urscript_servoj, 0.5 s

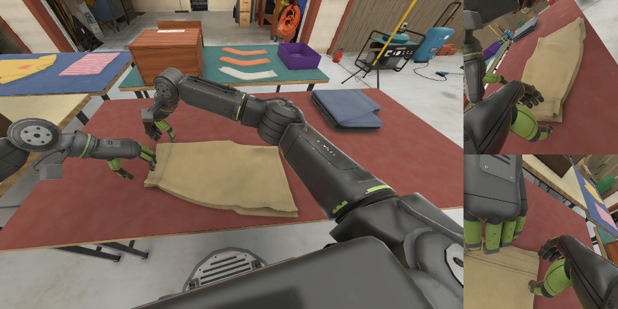R joints 83 0 -75 62 77 -68 -2, 550 123 848, -3 -8 -100, 47 88 -9, 52, tips 15 13 124, 21 80 125, 4 80 125, -12 81 121, -28 83 109. L joints 71 63 -67 109 107 -64 -33, 426 192 840, -3 -7 -100, -28 96 -6, 50, tips 15 -15 125, 21 -79 125, 4 -80 125, -12 -80 122, -28 -82 109. Torso joints 279. Base. Head -14 50. Camera 97 -16 1243, 62 -16 -77, -24 -97 0
servoj([1.4560, 0.0073, -1.3035, 1.0903, 1.3470, -1.1897, -0.0325]) # right
rq_move(116) # right
set_thumb([0.015, 0.013, 0.124]) # right
set_index([0.021, 0.080, 0.125]) # right
set_middle([0.004, 0.080, 0.125]) # right
set_ring([-0.012, 0.081, 0.121]) # right
set_little([-0.028, 0.083, 0.109]) # right
servoj([1.2383, 1.1072, -1.1779, 1.9082, 1.8681, -1.1238, -0.5763]) # left
rq_move(123) # left
set_thumb([0.015, -0.015, 0.125]) # left
set_index([0.021, -0.079, 0.125]) # left
set_middle([0.004, -0.080, 0.125]) # left
set_ring([-0.012, -0.080, 0.122]) # left
set_little([-0.028, -0.082, 0.109]) # left
set_torso([0.279])
set_base([0.000, 0.000, 0.0000])
set_head([-0.2440, 0.8726])

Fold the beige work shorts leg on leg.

servoj([1.4555, -0.0895, -1.3689, 0.9057, 1.4908, -1.1271, -0.2741]) # right
rq_move(115) # right
set_thumb([0.015, 0.012, 0.124]) # right
set_index([0.021, 0.081, 0.125]) # right
set_ring([-0.013, 0.081, 0.122]) # right
servoj([1.1671, 1.0788, -1.1610, 1.8660, 1.9614, -1.1376, -0.8659]) # left
rq_move(122) # left
set_thumb([0.015, -0.014, 0.125]) # left
set_ring([-0.012, -0.080, 0.121]) # left
set_torso([0.280])
